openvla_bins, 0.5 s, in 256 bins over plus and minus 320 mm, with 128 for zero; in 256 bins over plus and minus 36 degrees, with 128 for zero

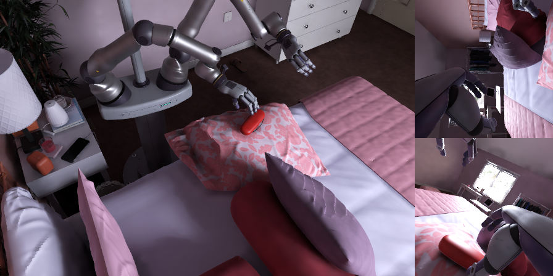R 172 -138 1342, 42 71 56, 69 15 -71, 90, tips 16 -2 137, 27 104 138, 5 105 138, -17 104 134. L 419 -295 1282, 76 59 26, 16 -57 81, 56, tips 17 -15 137, 26 -88 137, 6 -88 138, -15 -88 133. Camera 1264, -1 -64 -77

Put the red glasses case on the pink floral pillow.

103 110 116 123 149 114 217 128 128 128 128 128 128 128 128 128 128 128 128 128 128 128 128 128 128 136 128 128 128 128 128 128 128 128 128 128 128 128
